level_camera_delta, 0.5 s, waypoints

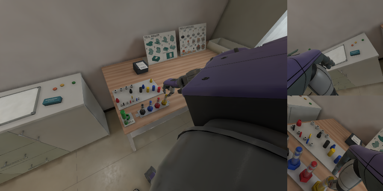R 150 468 410, -2 100 2, -62 -3 79, 7, tips 15 31 125, 16 61 126, 6 45 63, -10 43 56. L -468 133 18, 0 100 0, 71 0 -71, 96, tips 15 12 123, 21 -106 124, 4 -106 125, -13 -107 122. Base. Head -45 50. Camera 578, 0 77 64, 100 0 0

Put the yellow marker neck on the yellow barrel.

R500482500500500500507t500495500i499505500m500498509r500498510 L500500500 B500500500
